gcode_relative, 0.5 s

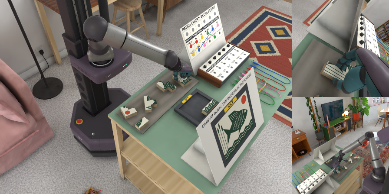R 461 202 783, 0 0 -100, 12 99 0, 25, tips 15 26 124, 24 66 126, 6 66 125, -10 40 59, -21 40 53. Base. Camera 955 -614 1725, -43 48 -76, 74 68 1

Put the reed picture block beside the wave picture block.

G91 G1 X10.2 Y-7.3 Z40.4 A0.0 B0.0 C0.0 S9.8
M100 (ring) 0.1 0.7 -1.3
M100 (little) -0.4 0.9 -0.7
